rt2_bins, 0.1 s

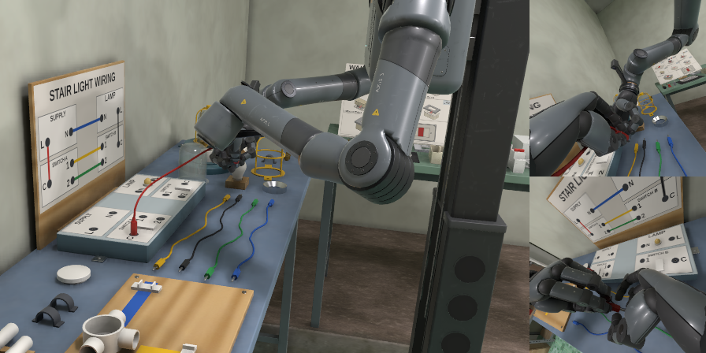R 394 -56 988, -30 87 -39, 88 9 -46, 11, tips 17 27 108, 26 65 109, 6 44 74, -13 40 66. L 397 -41 1016, -10 -57 -82, -30 80 -52, 1, tips 17 -37 123, 24 -56 125, 6 -53 124, -13 -42 57. Base. Camera 194 1232 1366, 10 -95 -30, -99 -12 6

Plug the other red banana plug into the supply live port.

0 128 124 127 128 128 128 226 128 128 128 128 128 128 128 128 128 128 128 128 128 128 128 128 128 128 255 128 128 128 128 128 128 128 128 128 128 128 128 128 128 128
